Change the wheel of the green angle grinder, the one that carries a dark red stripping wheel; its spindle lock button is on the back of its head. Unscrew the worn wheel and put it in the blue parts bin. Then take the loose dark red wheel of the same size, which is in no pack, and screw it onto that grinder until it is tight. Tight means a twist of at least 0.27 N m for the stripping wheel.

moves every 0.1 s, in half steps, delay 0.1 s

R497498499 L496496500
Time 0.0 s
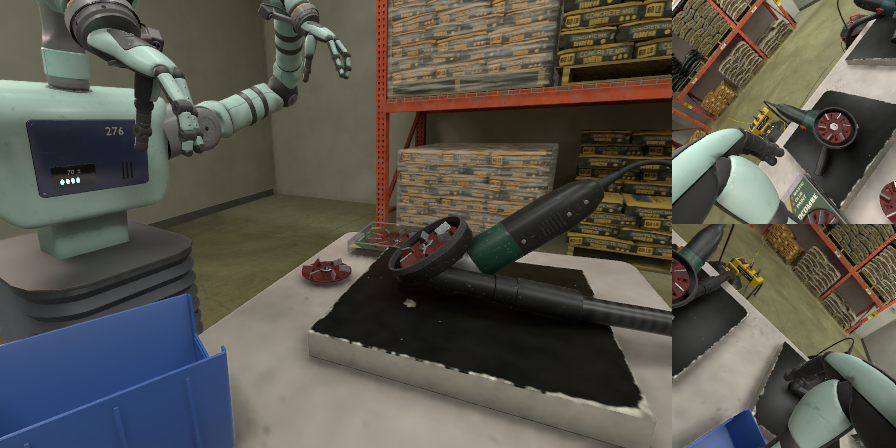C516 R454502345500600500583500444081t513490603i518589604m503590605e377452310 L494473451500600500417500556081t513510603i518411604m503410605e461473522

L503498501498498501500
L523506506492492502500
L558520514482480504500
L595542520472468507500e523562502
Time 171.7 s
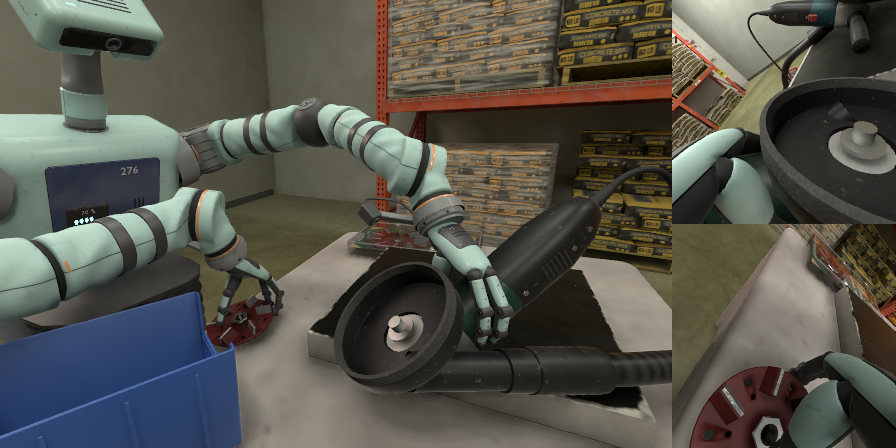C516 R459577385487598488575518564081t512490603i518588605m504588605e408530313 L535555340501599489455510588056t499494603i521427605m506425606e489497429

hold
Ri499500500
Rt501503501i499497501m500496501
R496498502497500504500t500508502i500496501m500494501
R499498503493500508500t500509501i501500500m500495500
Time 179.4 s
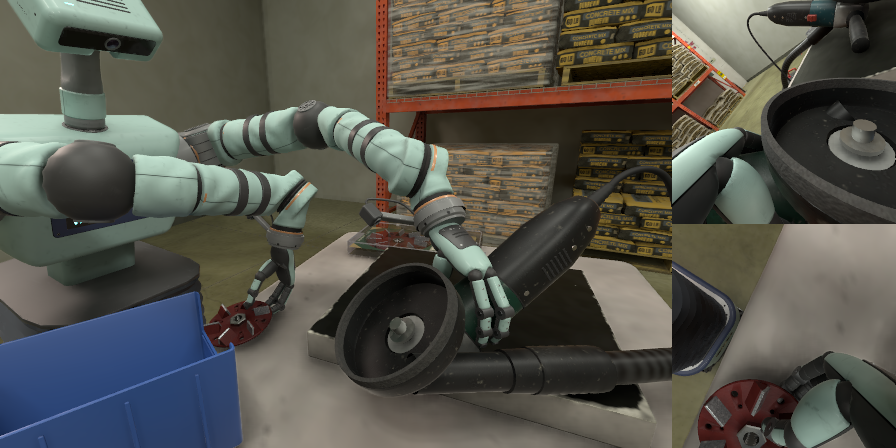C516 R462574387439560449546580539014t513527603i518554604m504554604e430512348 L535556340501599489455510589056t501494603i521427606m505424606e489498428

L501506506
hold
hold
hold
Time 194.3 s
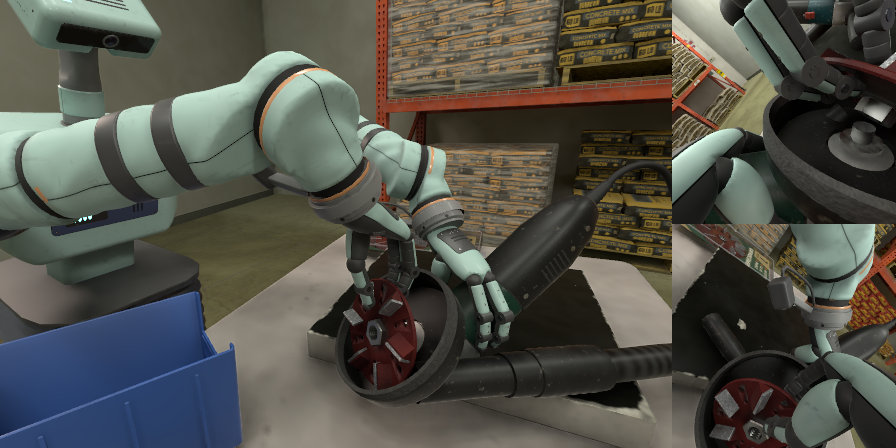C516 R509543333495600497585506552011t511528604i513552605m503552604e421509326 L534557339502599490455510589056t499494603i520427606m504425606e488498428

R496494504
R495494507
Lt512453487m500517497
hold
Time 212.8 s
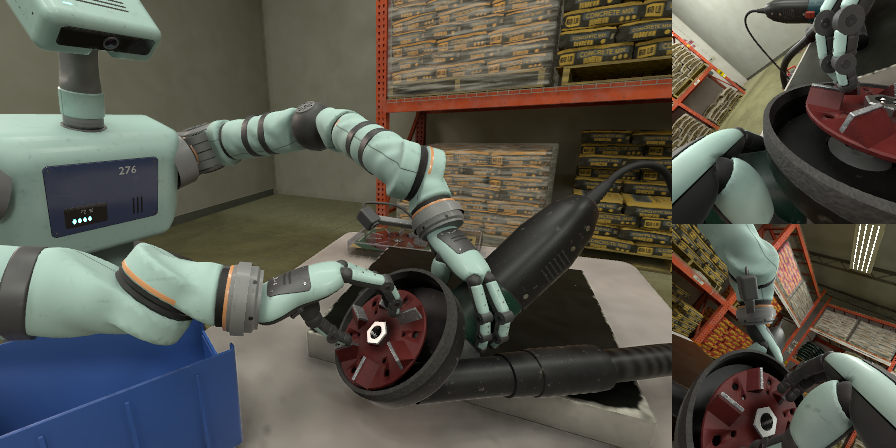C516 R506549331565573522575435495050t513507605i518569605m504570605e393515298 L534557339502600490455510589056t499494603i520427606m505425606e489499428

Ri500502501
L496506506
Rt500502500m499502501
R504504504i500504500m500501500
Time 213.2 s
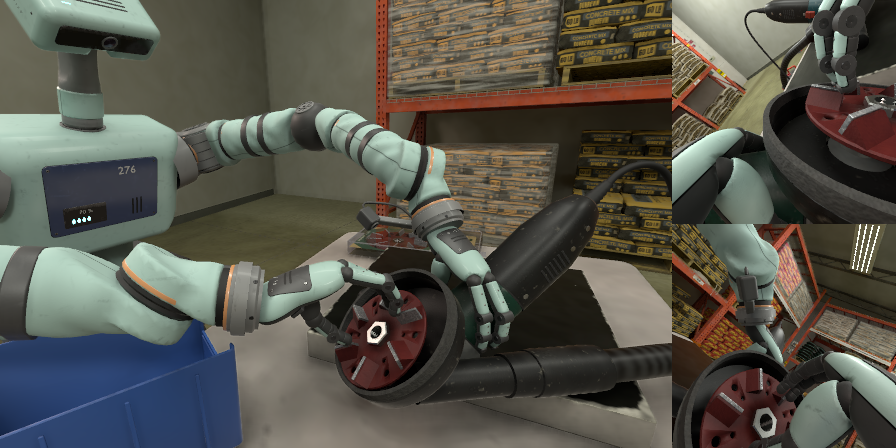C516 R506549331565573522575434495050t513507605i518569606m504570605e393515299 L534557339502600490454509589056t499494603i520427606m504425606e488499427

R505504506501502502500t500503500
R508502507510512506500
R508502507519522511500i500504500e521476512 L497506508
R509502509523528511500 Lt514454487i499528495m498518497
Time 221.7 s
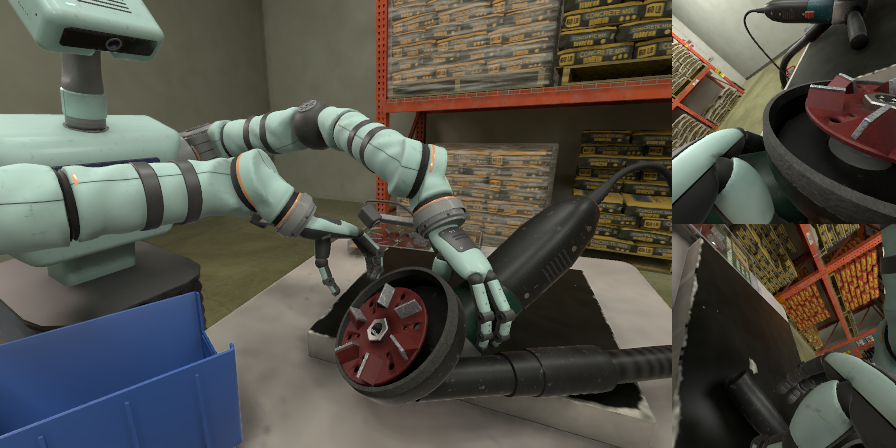C516 R504554366527595485592479533045t513511604i518568605m503568605e416512319 L535556339502600491455509589056t500494603i520427606m505425606e489498428

R517506525492496506500
R507500514495498503500
hold
hold
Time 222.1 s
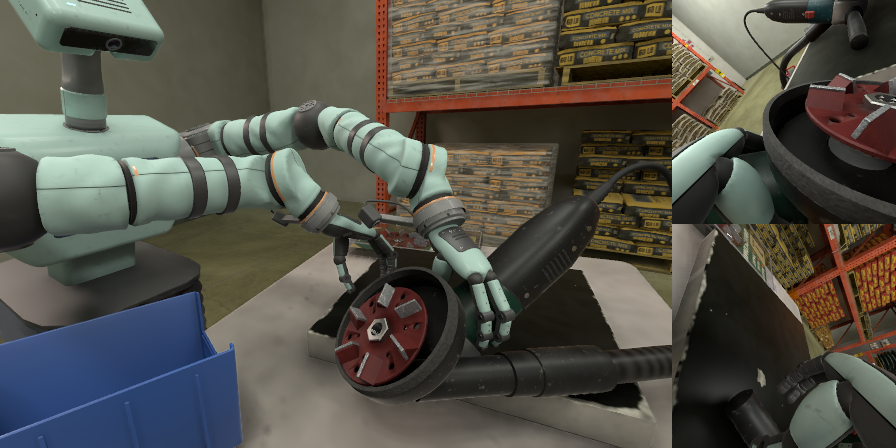C516 R510557373521595477592489537046t513510604i518569605m503568605e422511328 L535556339502600491455509589056t500494603i520427606m505425606e489498428

Lt511453486m500517497
R496496502
hold
R496500500
R499510498
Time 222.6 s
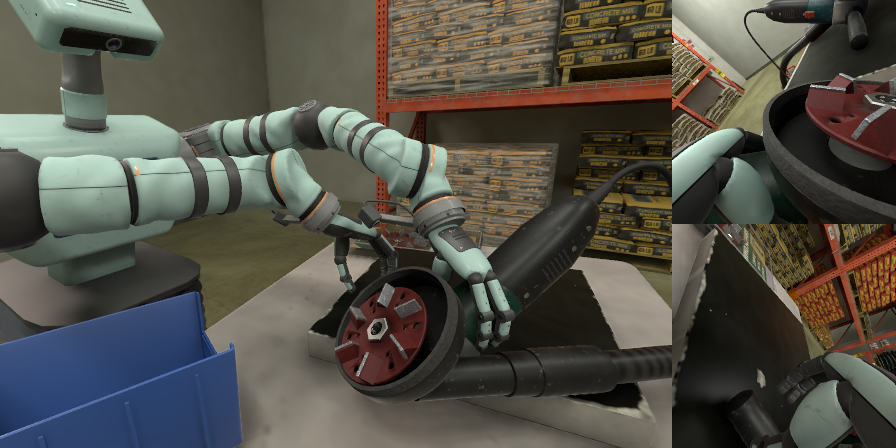C516 R510557373521595477592489537046t513510604i518569605m503568605e422512328 L535556339502600491455509589056t500494603i520427606m505425606e489498428

R502520495
R504526494
R502524495
R500520496
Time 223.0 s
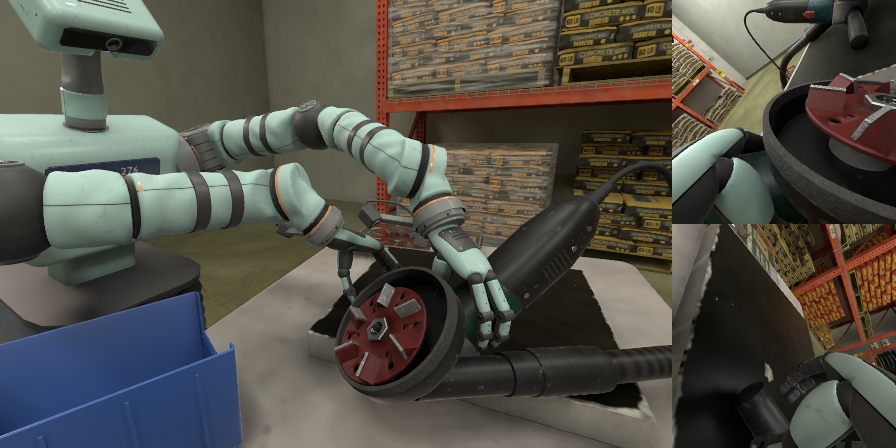C516 R512562371521595477592489537046t513510604i518569605m503568605e422515328 L535556339502600491455509589056t500494603i521427606m505425606e489498428

R501514497
R499510498
R497504499
hold
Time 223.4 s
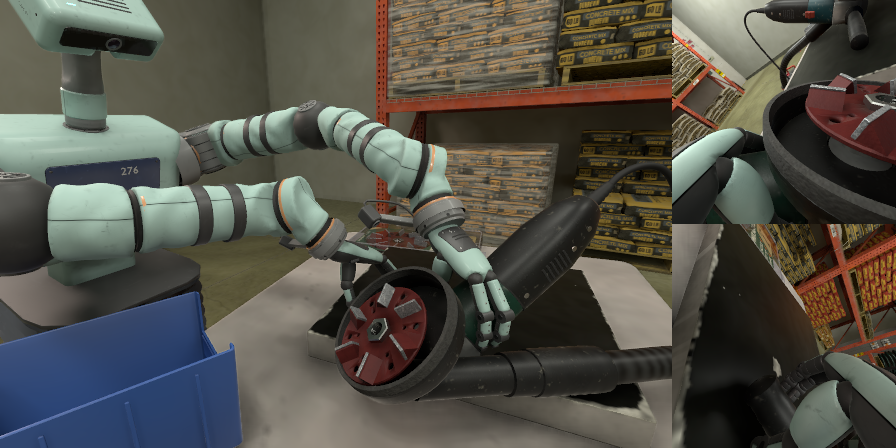C516 R513566370521595477592489537046t513510604i518569605m503568605e422518328 L535556339502600491455509589056t500494603i521427606m505425606e488498428

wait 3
R494494501
hold
R494494501
R494494501
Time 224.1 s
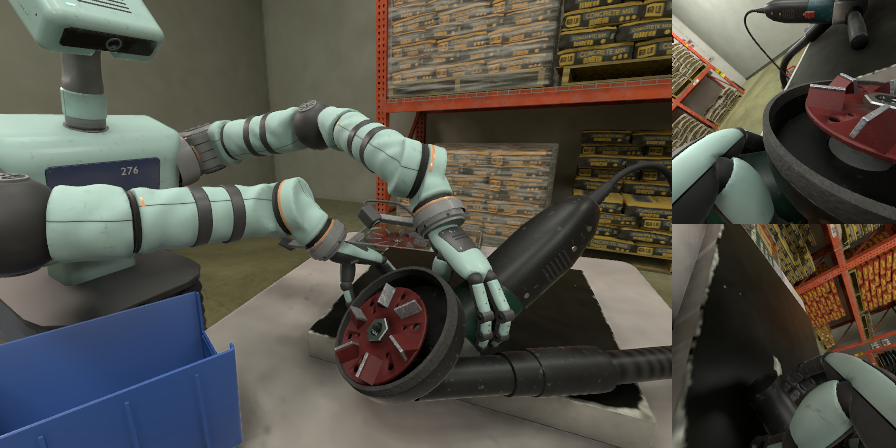C516 R512566370521595477592489537046t513510604i518569605m503568605e422518328 L535556339502600491455509589056t500494603i521427606m505425606e489498428

hold
hold
Rt500505500i500495500m500496500
Rt500511500i500490500m500490500
Rt500512500i500488500m500488500
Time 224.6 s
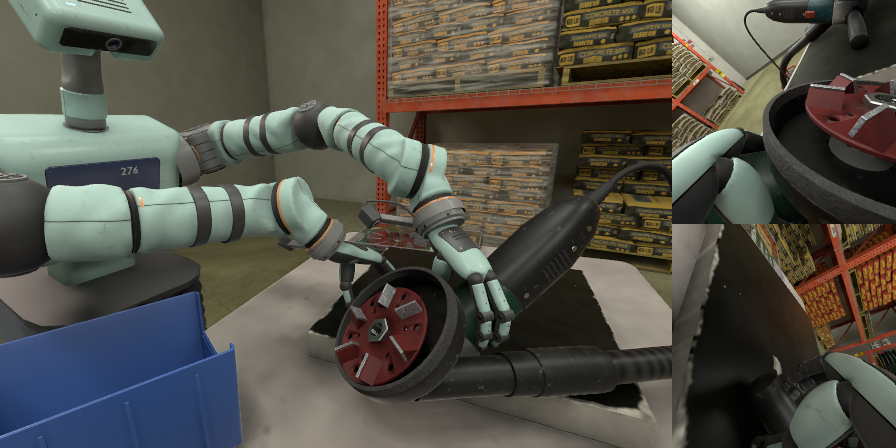C516 R512566370521595477592489537046t513510604i518569605m503568605e422518328 L535556339502600491455509589056t500494603i521427606m505425606e489498428

Rt500511500i500489500m500488500
Rt500510500i500501500m500501500
Rt501510497i500493498m500496498
Rt503527490i499482494m500490496
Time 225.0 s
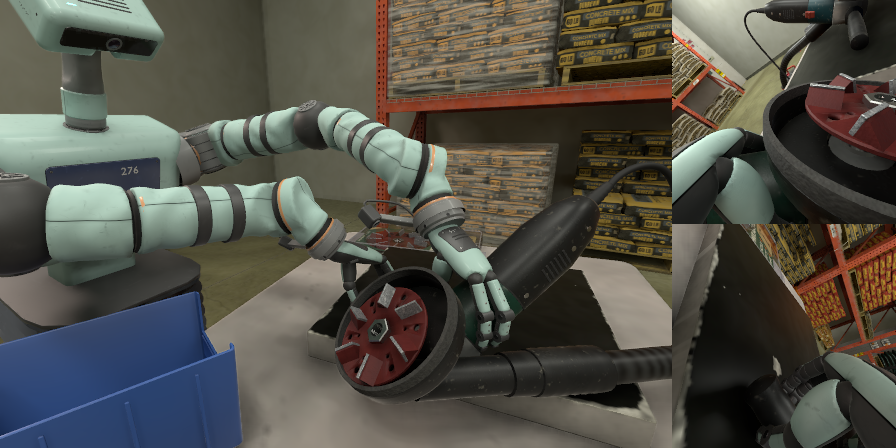C516 R512566370521595477592489537027t512520605i518560606m503560606e422518328 L535556339502600491455509589056t500494603i521427606m505425606e488498428

Rt505538479i499471488m501483493
Ri499471488m501483493
Rt505539478i499470487m501482493
hold
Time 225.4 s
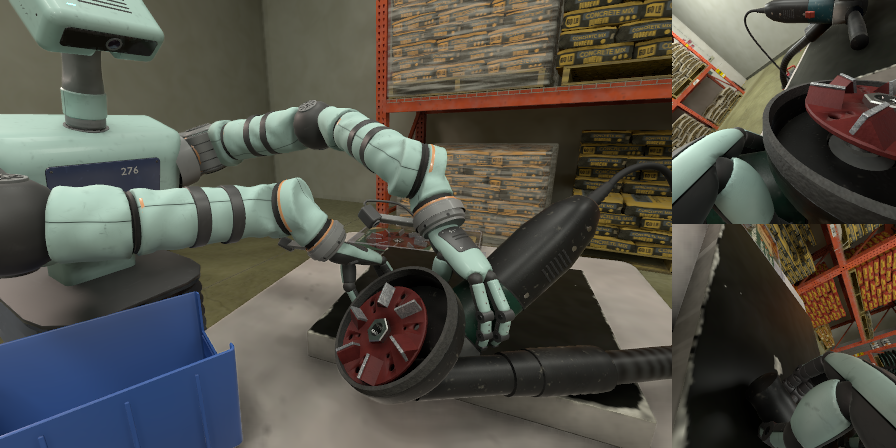C516 R512567370521595477592489537024t513523604i518559605m504560605e422518328 L535556339502600491455509589056t500494603i521427606m505425606e489498428

hold
Ri498471488
hold
hold
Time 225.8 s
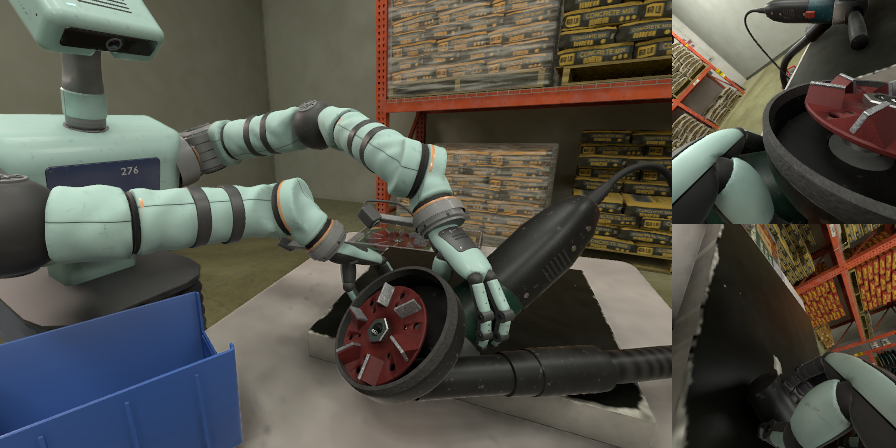C516 R512566370521595477592488537023t513523604i519558605m504559605e422518328 L535556339502600491455509589056t500494603i521427606m505425606e489498428

R495490503 L496484504
R492488502500498500500 L496480504500498500500
R489490501500494500500 L496476506499494498500
R486492498500492500500 L497476508497492499500
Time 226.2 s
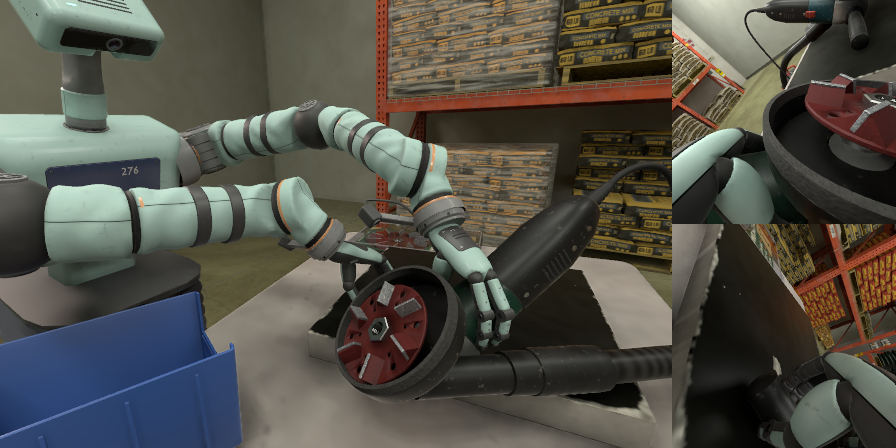C516 R512566370521595477592488537023t514523604i519559605m504559605e422518328 L535556339502600491455509589056t500494603i521427606m505425606e489497428

R483492497500490500500 L498476510498488501500
R480492496500486500500 L499476512500486500500t515453486i496529494m498518496
R479492497499484498500 L499478512501484497500
R478494495500486500500e490496485 L500480513501484497500
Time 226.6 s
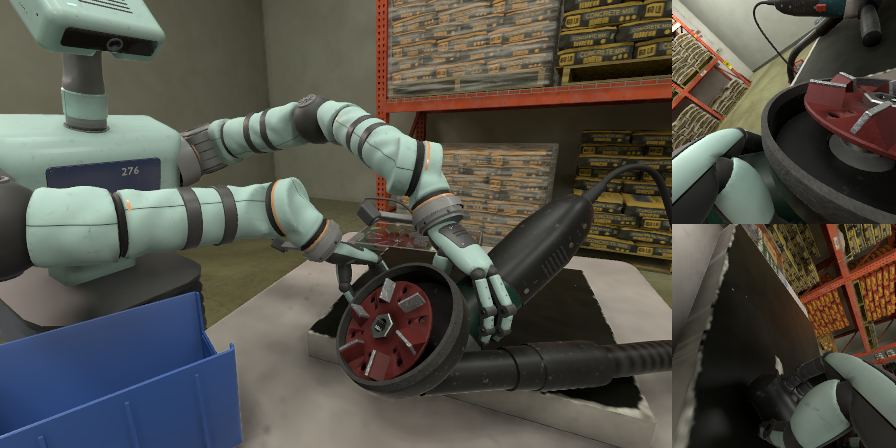C516 R510566369523595479589488544023t514524604i519559606m504560605e420517324 L535555340502600491448509585056t501494603i521427606m506425606e488494428

R480494496500486500500t504537479i498469486 L500480513499484498500
R481492498500488500500 L501480515499484498500
R484494499500492500500 L501480515
R487494500500494500500 L503480514502490499500
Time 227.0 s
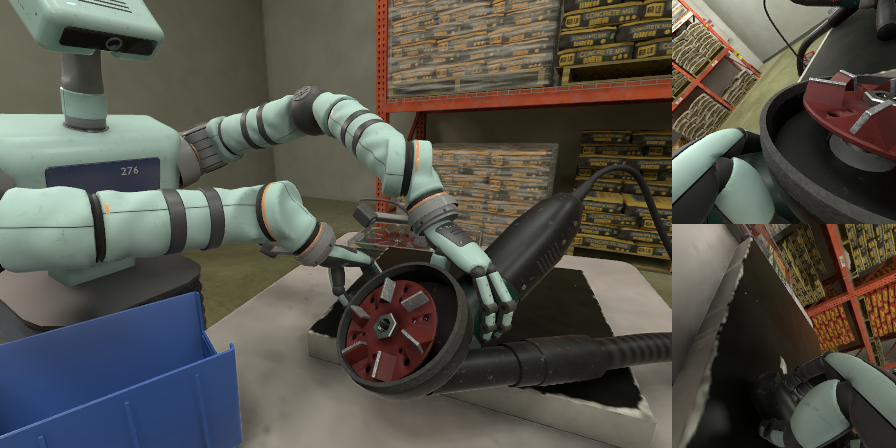C516 R508566367525595481584488553023t514524604i518560606m504560606e417516321 L535555341503599490441510580056t501494603i522427606m506425606e487490428

hold
Rt503536481m500480492
R488492504500498500500
hold
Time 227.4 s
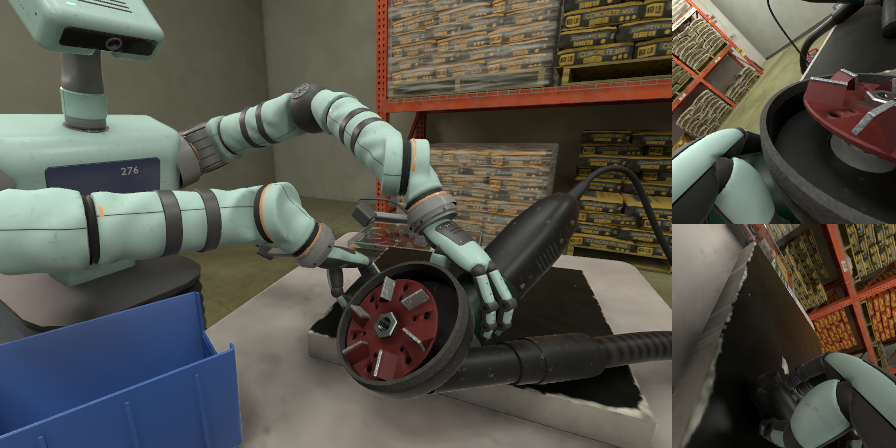C516 R508566367525595482583488554023t514525603i518561606m504561606e417517320 L535555341503600491439509579056t501494603i522427606m506425606e487490428

R490492503
R491492504
R492492506 L502484517
R494492510 L504484521
R495492512 L506484521
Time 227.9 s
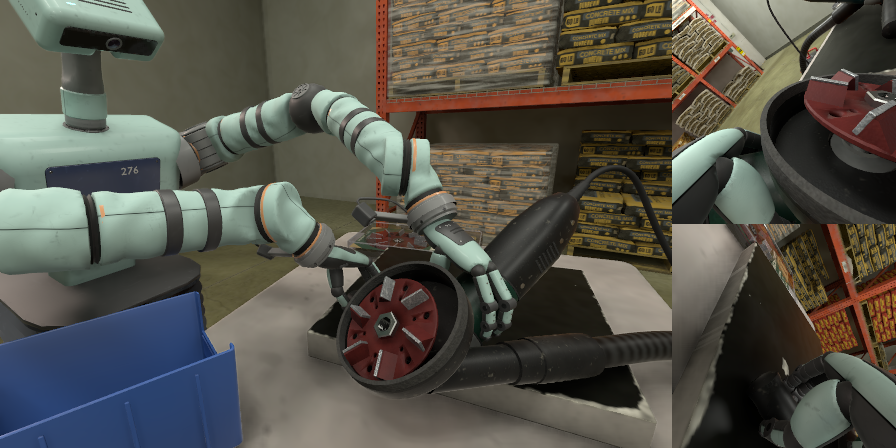C516 R508566367525595482583488555023t514525604i518561606m503560606e417517321 L535555341503600491439509579056t502494603i522427606m506424606e487490428

R495492512 L506486521
L507488519
L505492515
R493494504 L505496515
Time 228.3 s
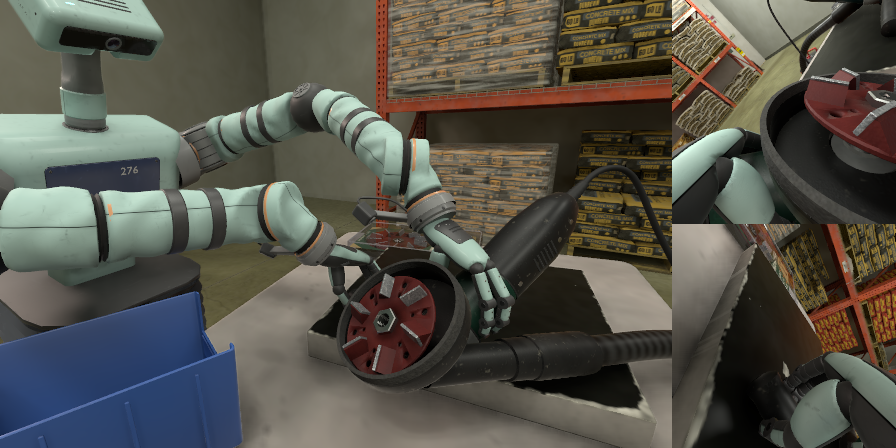C516 R508566369525595482583488555023t514525603i518561606m503560606e418517322 L536555343503600491440509579055t502494603i522427606m506424606e487489429

L505500515
L505502515
R492494502 L505504515
hold
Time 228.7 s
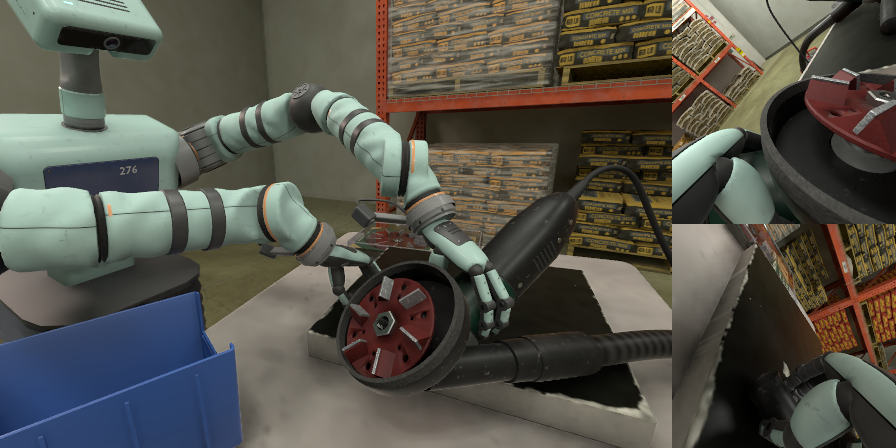C516 R508566369526595482583488555023t514525604i518561606m503560606e418517322 L535555343504600491440509579055t502494603i522427606m506424606e487490429

Rt502535481i499467485
L508502516
R495494503
L507502514
R493494499 L505504511
R491494496 L504504507
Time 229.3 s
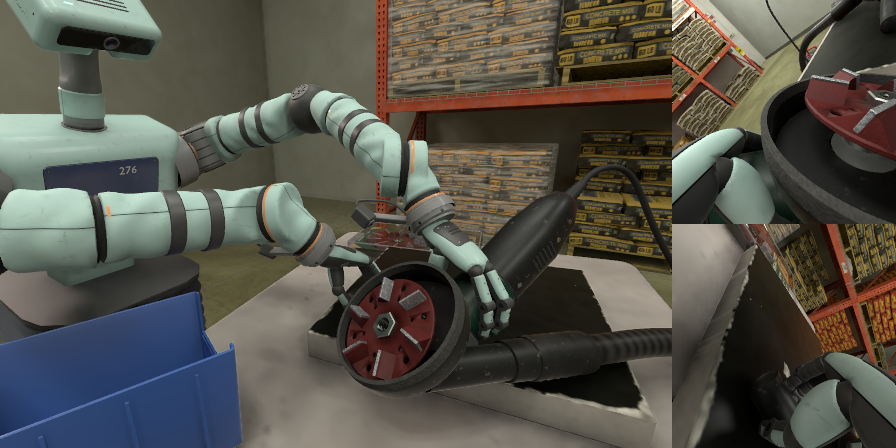C516 R508566369526595482583488555023t514525603i517561606m503560606e418517322 L535555343504600492440509579055t502494603i522427606m506424605e487490428

R491494496
hold
Rt501535482m502480491
hold
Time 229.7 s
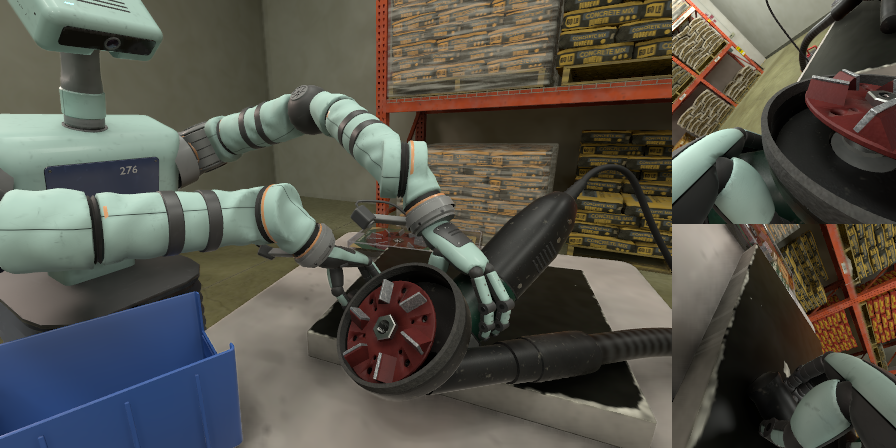C516 R508566369526595482583488555023t514525603i517561606m503560606e418517321 L535556342504600492439509579055t501494603i522427606m506425605e487491428

hold
R492494497 L503504510
L502506508
R492494497
hold
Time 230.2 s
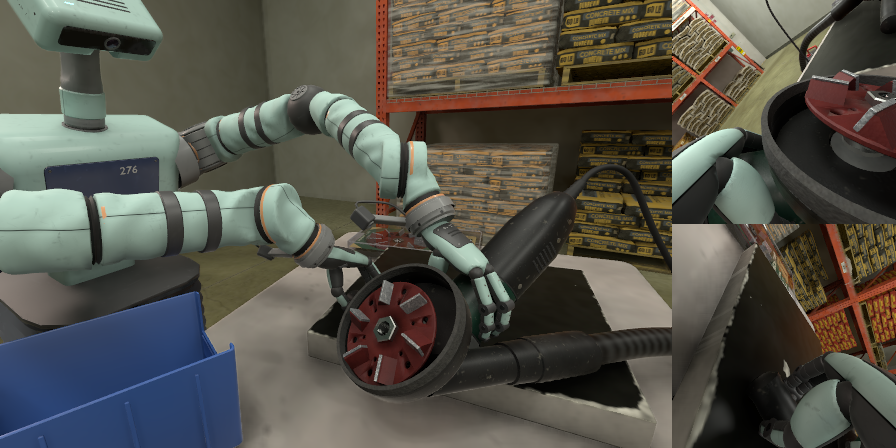C516 R508566368526595482583488555023t514524604i517560606m505560606e417517321 L535556342504600492439509579055t501494603i521427606m505425605e487491427

hold
R492494497 L502506508
R491494496 L501508506
hold
hold
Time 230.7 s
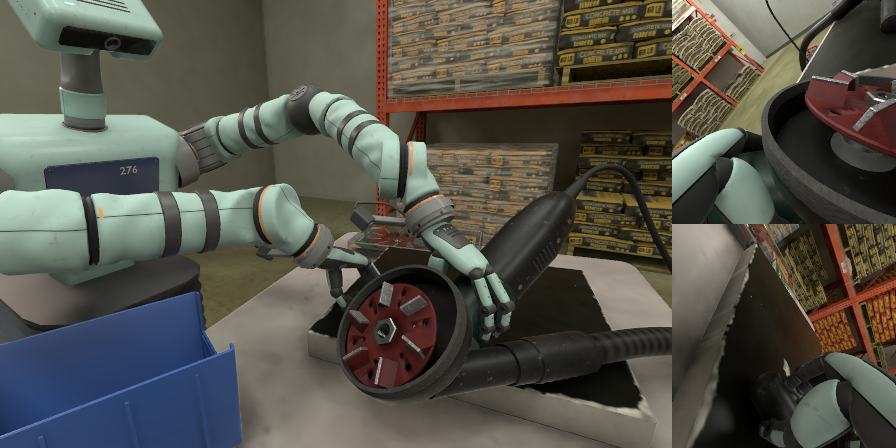C516 R507566368526595482583488555023t514524604i517560606m505560606e417517321 L535556341504600492439509579055t501494603i521427606m505425605e486491427

hold
R492492497 L502508508
R491492496 L501508506
hold
L502508508
hold
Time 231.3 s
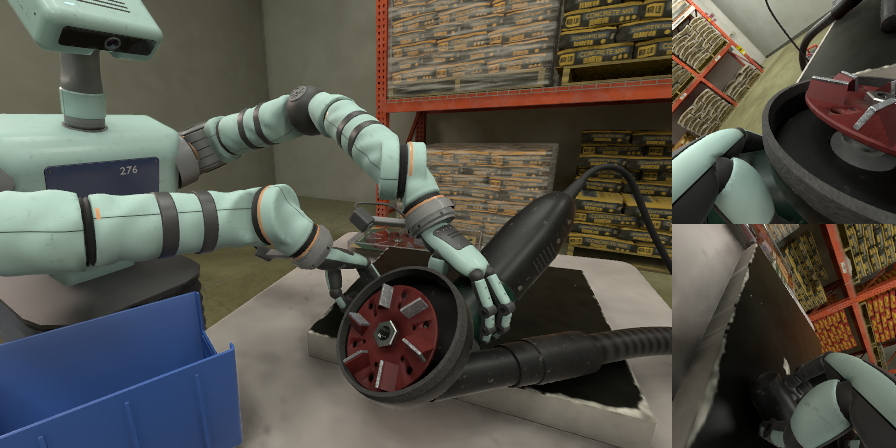C516 R507566367526595482583488555023t514524604i518560606m505560606e417517320 L535556341504600492439509579055t501494603i521427606m505425605e486491426

hold
R492494497 L502510508
L501510506
R492492497
hold
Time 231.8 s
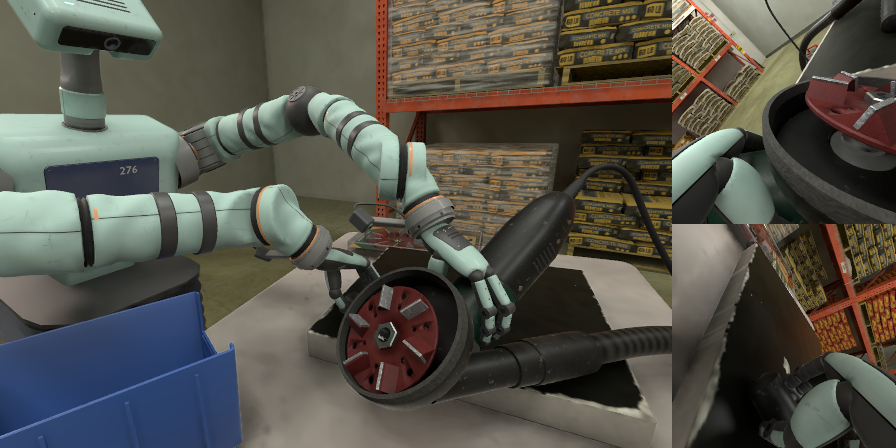C516 R507566367526595482583488555023t513524604i518560606m505560606e417518320 L535556341504600492439509579056t501494603i521427606m505425605e486492426

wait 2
R493492499 L501510506
R492492497 L500510504e497512490
Le498512492
hold
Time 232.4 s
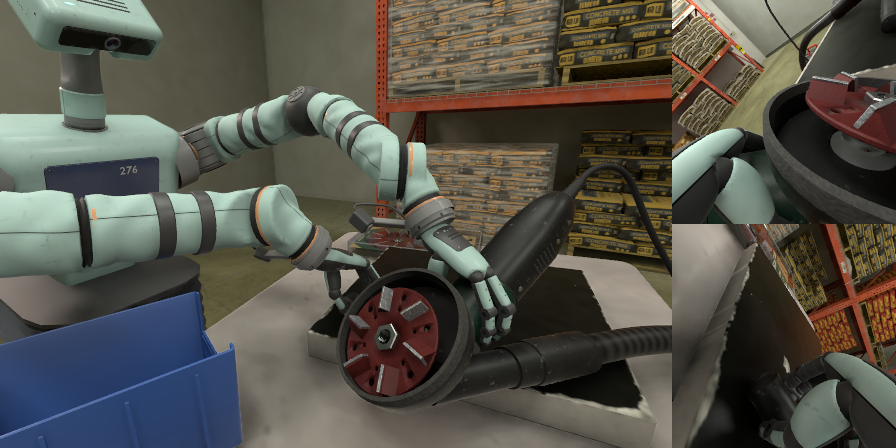C516 R507566366526595482583488555024t513524604i518560606m505560606e416518319 L535556340504600492439509579056t501494603i520427606m505425605e486491425

L500510509496496502500
hold
hold
R495492503t500528488i499475491m499485494 L499508507
R497490504t499510497i500491498m500495498 Lt513454487m499517497
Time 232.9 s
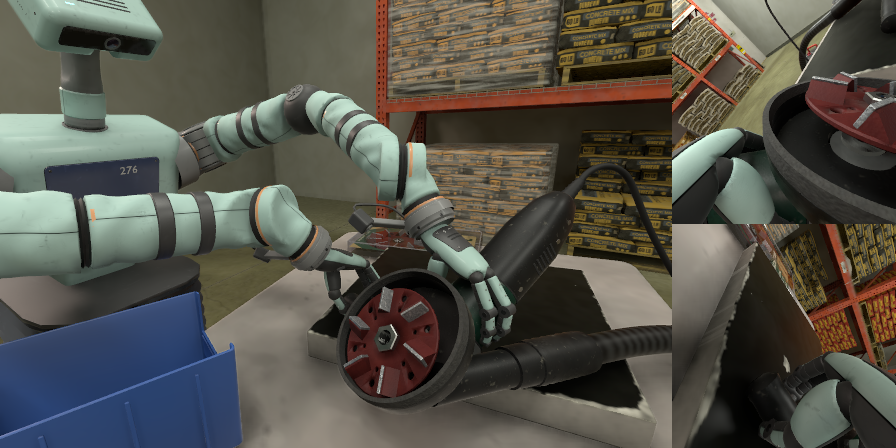C516 R507566366526595482583488555024t513524604i518560606m505560606e416518319 L535556340505600492439509579056t501494603i520427605m505425605e485491425

R494482505t500499500i500501500m500501500 L502506508
R489470505i501502500m501502500 L502504508
R486454507t500499500i500501500m501501500
R479448504502502499500t500498500i500501500m501501500
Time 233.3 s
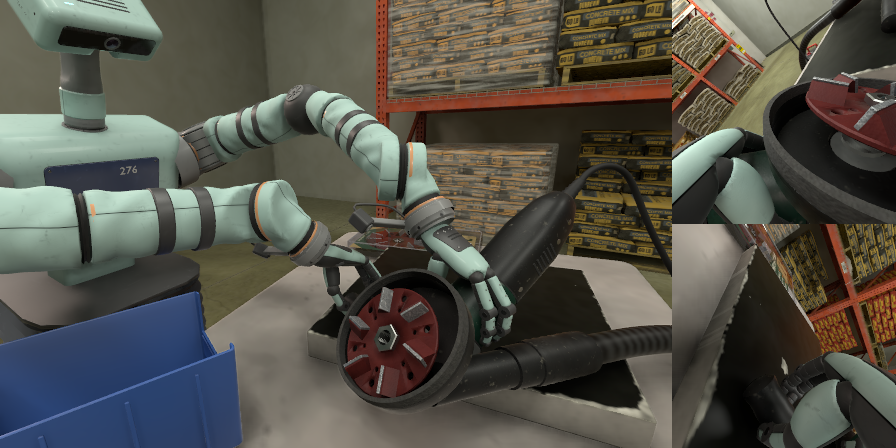C516 R506564367526595482583488555028t513522604i517563606m504562606e416516319 L535556340504600493439509578056t501494603i520427605m504425605e485491425

R471446487510506497500t500493500i500504500m500505500 L501504506
R461450466517510494500t500488500i500509499m499510499
R455460449521514494500t500484500i500513499m499514499
R453468441525516492500t500487500
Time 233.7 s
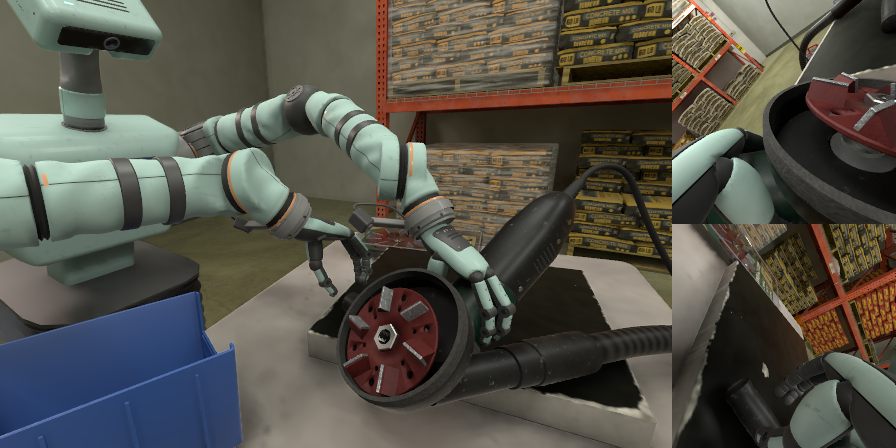C516 R501554365527595486584484552034t513518604i518565606m505565606e410511312 L535556340504600492438509578056t500494603i520427605m504425605e485491425

R452472439527516491500i500505500m499504500
R456472439527516491500
R468472440527516491500i500499500
R485474443527518491500e448506472
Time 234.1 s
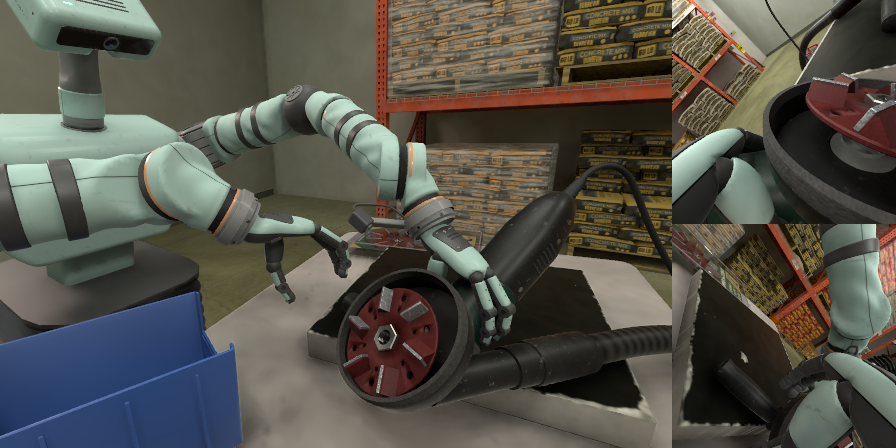C516 R491547352533594500588469537060t513504604i518576605m504576605e394513299 L535556340504600492438509578056t500494603i520427605m504425605e485491425

R509478446527518491500
R529478450527516491500 L502504508
R540478449527518491500
R543476452527518491500
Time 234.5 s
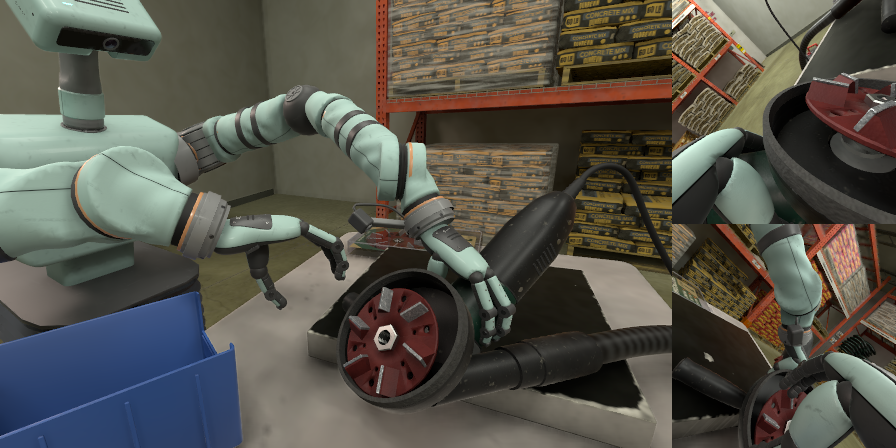C516 R491542339541589517589456515060t513503604i518575605m503576605e386515295 L535556340504600492438509578056t500494603i520427605m504425605e486491425

R540480460524516490500
R535484467520512490500
R527488473514510493500
R520488481512508496500
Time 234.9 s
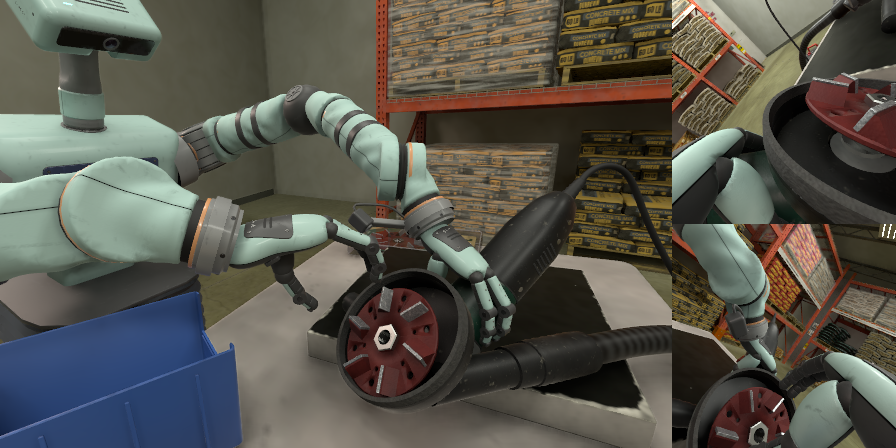C516 R499538330549583527587450498060t513503604i518575605m503576605e388518296 L535556340504600492438509578056t500494603i520427605m504425605e485491425

R510492493
R503496501501502497500
hold
hold
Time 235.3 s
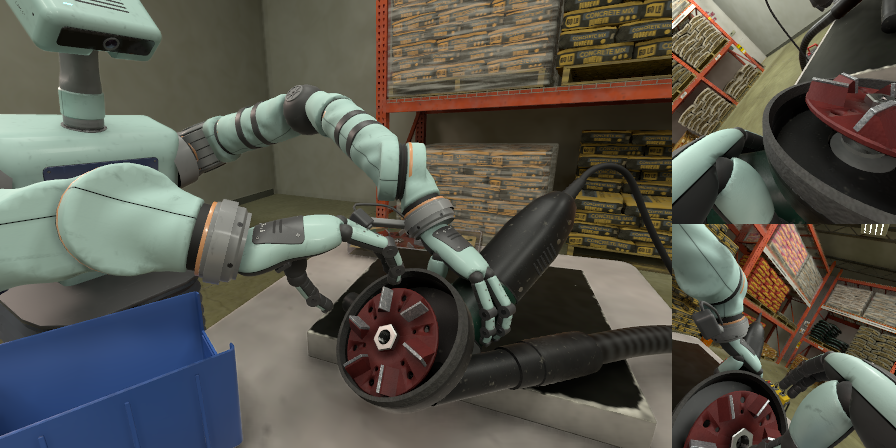C516 R503536326552580531585448490060t513503604i518575605m503576605e389519297 L535556340504600492438509578056t500494603i520427605m504425605e485491425

hold
hold
R501498506
R502500508
hold
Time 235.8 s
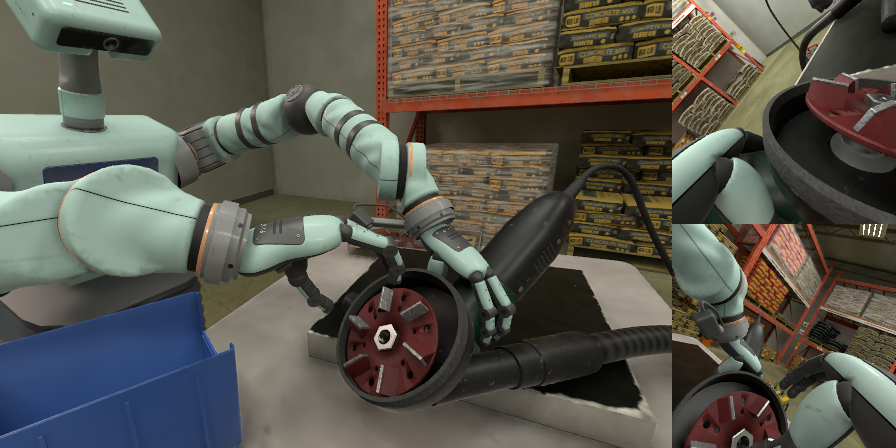C516 R503536326553579530585448490060t513503604i518575605m503576605e389519297 L535556340504600492438509578056t500494603i520427605m504425605e486491425

hold
R500500504
R503508505t500496500i500504500m500504500
R504516507501502497500
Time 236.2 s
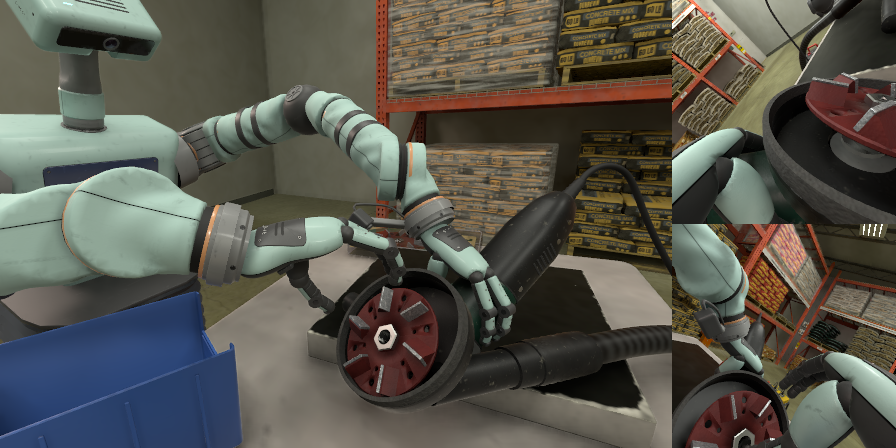C516 R503537326553579530585448490060t513503604i518575605m503576605e389519297 L535556340504600492438509578056t500494603i520427605m504425605e486491425

R505524506501502493500
R506528508501502493500
R505526506499502494500
R504520507500502496500
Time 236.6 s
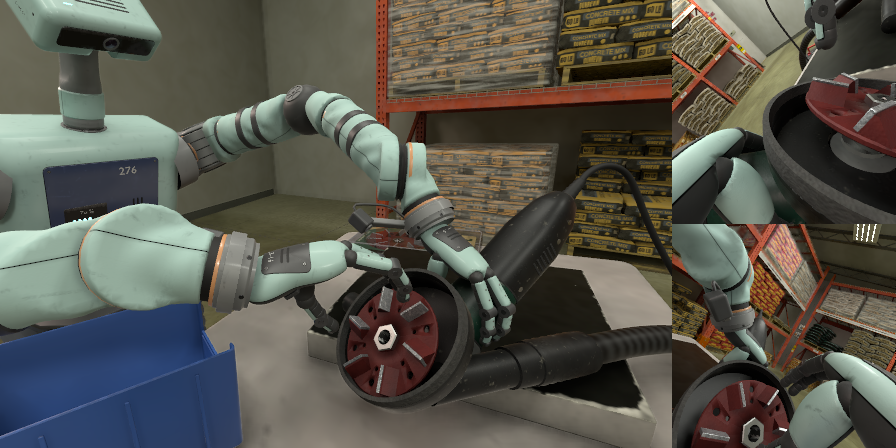C516 R505543327556577530582444489067t513499604i518579605m503579605e390525298 L535556340504600492438509578056t500494603i520427605m504425605e486491425

R500510504
hold
R500498504
hold
hold
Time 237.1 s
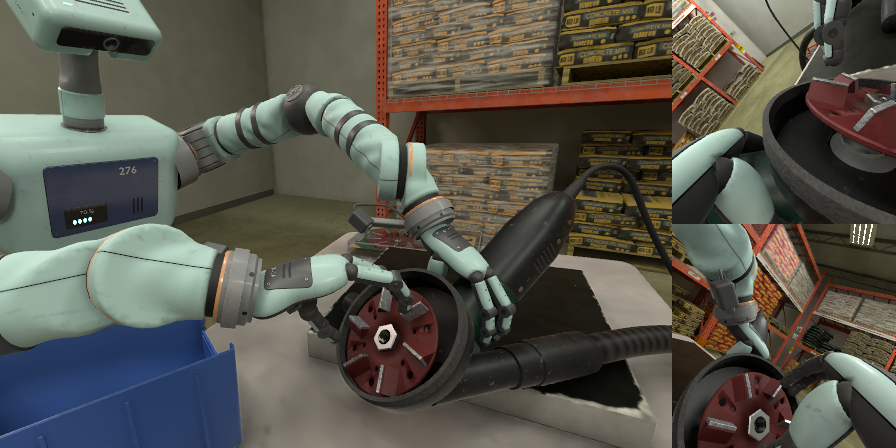C516 R505545327558576530581443488067t513499604i518579605m503579605e390529299 L535556340504600492438509578056t500494603i520427605m504425605e486491425

hold
Re505476497
R500496504e507448492
Re508436494
Re510442497
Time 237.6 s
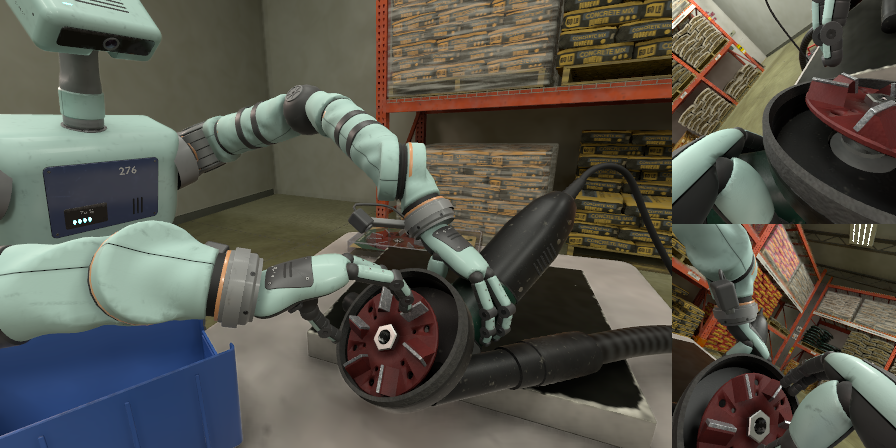C516 R505545327558576530581443488067t513499604i518579605m503579605e390524298 L535556340504600492438509578056t500494603i520427605m504425605e486491425

Re510450502
Re511458504
Re511464504
Re512470505
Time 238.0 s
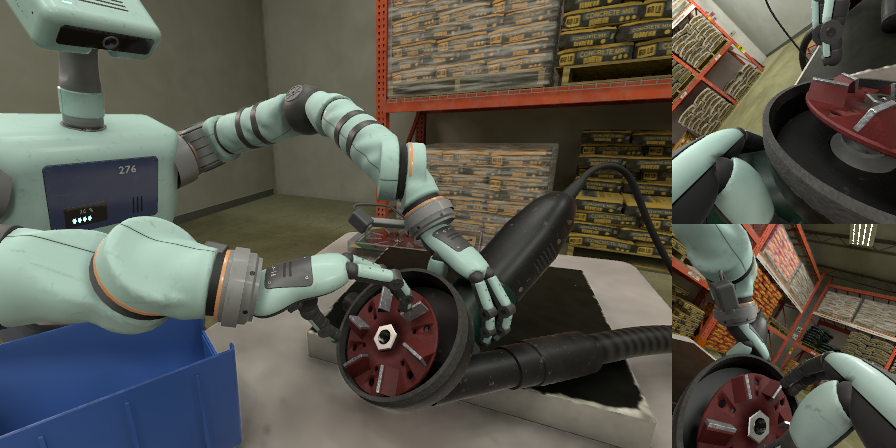C516 R505545327558576530581443488067t513499604i518579605m503579605e391513298 L535556340504600492438509578056t500494603i520427605m504425605e485491425

Re512474505
hold
hold
hold
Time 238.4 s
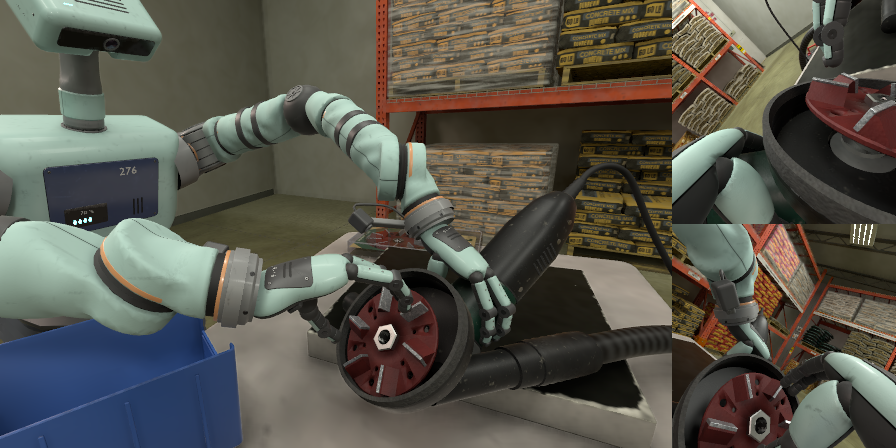C516 R505545327558576530581443488067t513499604i518579605m503579605e392508298 L535556340504600492438509578056t500494603i520427605m504425605e486491425

hold
R503502505
R504508509
R506508508
R510506506
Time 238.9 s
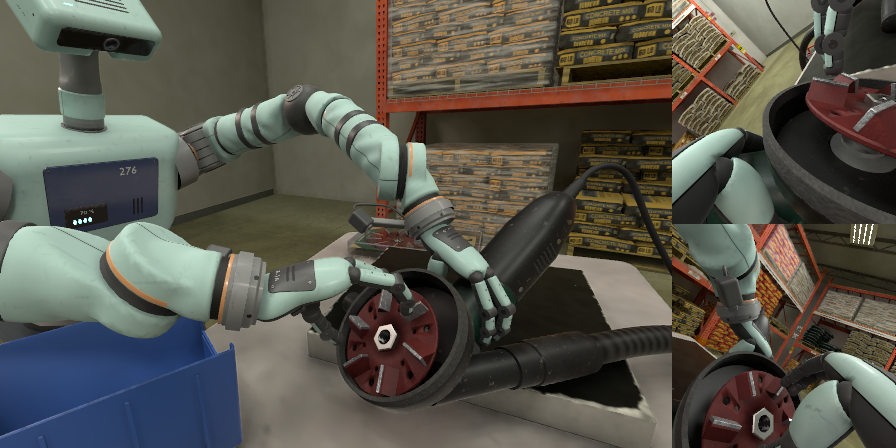C516 R506547328557576530581443488067t513499604i518579605m503579605e393509298 L535556340504600492438509578056t500494603i520427605m504425605e486491425

R510504506
R509504504
R507504505
R507504505
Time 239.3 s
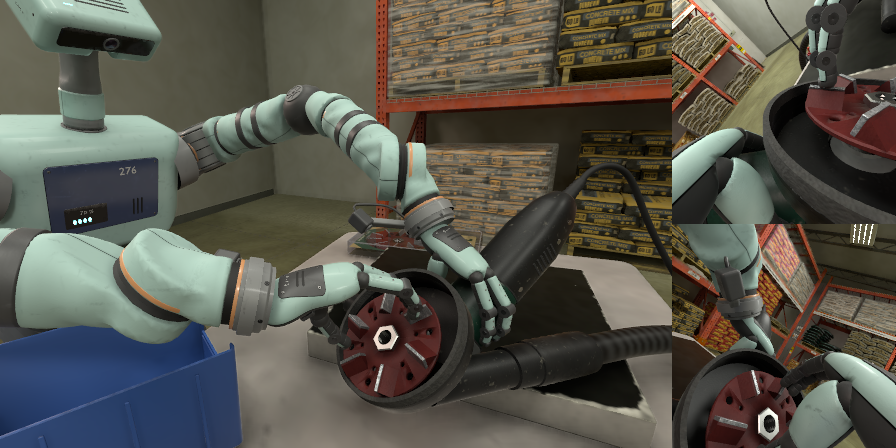C516 R508548328558576530581443488067t513499604i518579605m503579605e395511299 L535556340504600492438509578056t500494603i520427605m504425605e486491425

Ri500501500
hold
Rt499501501m500502501
Rt499502501i500502501m500503501 L501504506
R504504504501502502500
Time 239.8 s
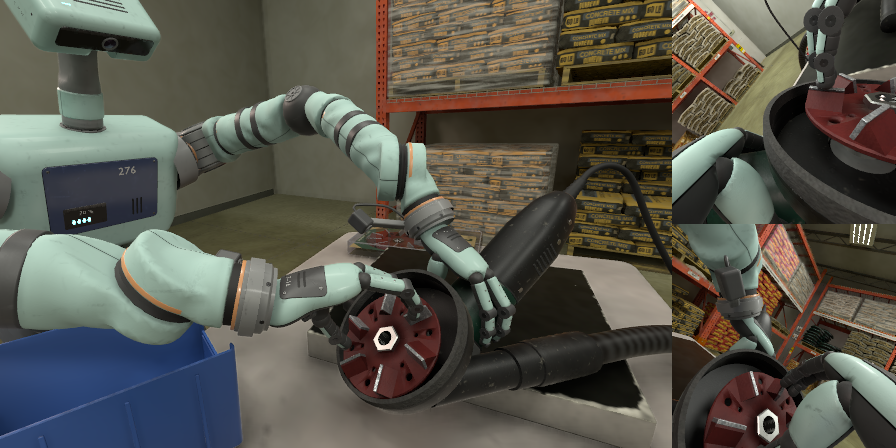C516 R508548328558576530581443488068t513498604i518579605m504578605e395511300 L535556340504600493438508578056t499494603i520427605m504425605e486492425

R506502508507510505500t499503500i500501500e513492509 L502502508
R507500510516522510500t499502500i500502499m500503500e517482512
R507500510521528512500t501509501i500496500m500499500
R507500510522528513500t502516501i500491501m500496500
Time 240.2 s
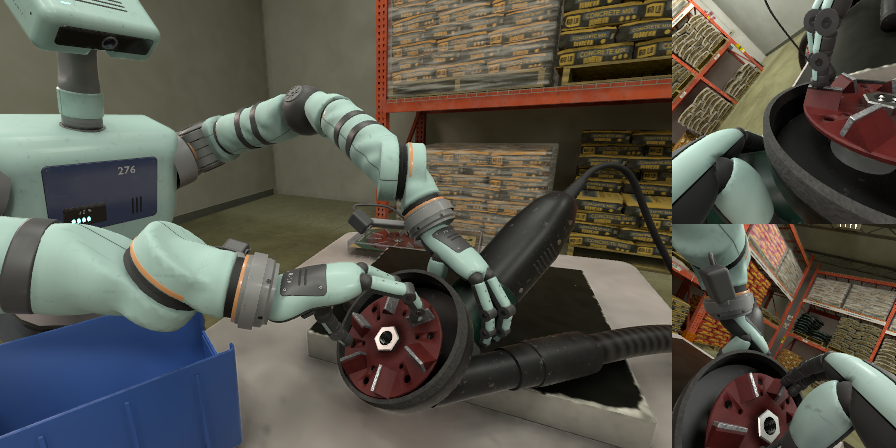C516 R509548328558576530581448474069t511498604i518581605m504578605e396509300 L535556340504600493438508578055t499494603i520427605m504424605e485491425

R504502509522528513500m500497500
R504502509521528512500t502509501i500495501m500499501
R504502509521528512500t501503500i500497500m500501500
R505502511522528513500t501499500i500499500
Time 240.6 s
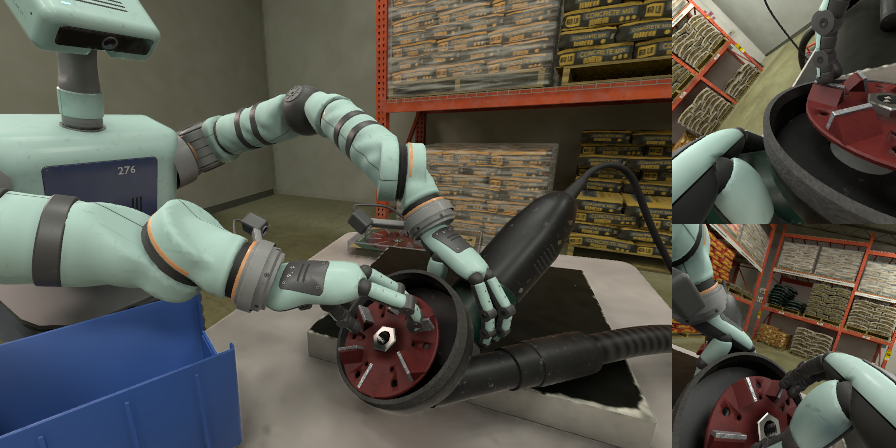C516 R509547329558576530577461450057t511506605i518576606m504575605e398506302 L535556340504600493439508578056t499494603i520427605m504425605e485492425

R507502510522530513500t502498500m500503500
R506502508520530513500t502497500i500501500
R506502508520528513500t502497500e525492519
R506502508521528512500t502497500e526490521
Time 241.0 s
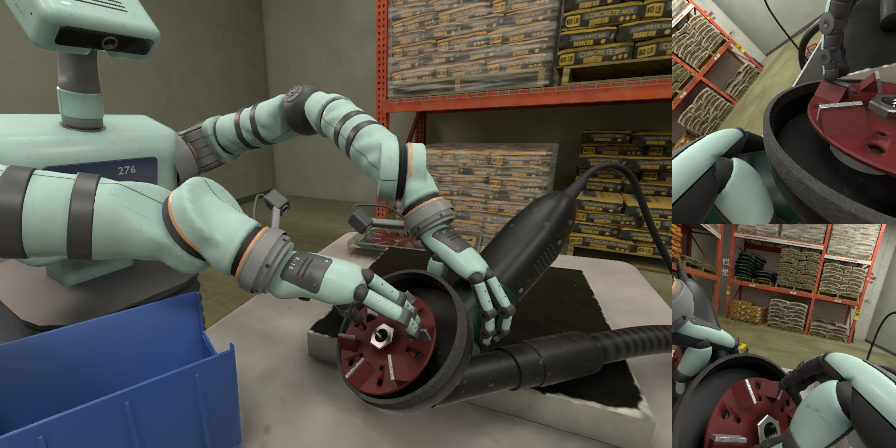C516 R509547329557576530567478429059t510505605i518575606m504577605e401504304 L535556340504600493439508578055t499494603i520427605m504424605e485492425

R506502508521530512500i500503499
R506502508521528510500t503496499m500502500
R506502508513516507500t503496500
hold
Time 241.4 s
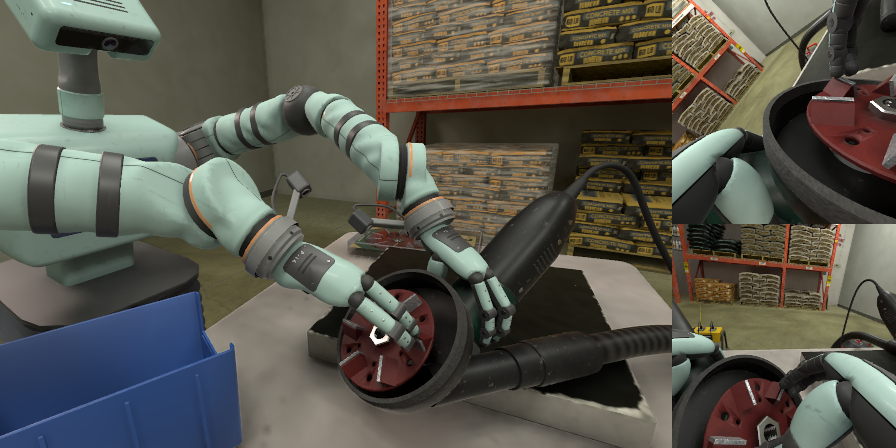C516 R510547329558576530552494415061t510503605i518577605m504577605e405501307 L535556340504600493438508578055t499494603i520427605m504425605e486491425

Lt516454487i498529495
Ri500501500
hold
R501500506
R497496504
R494490501
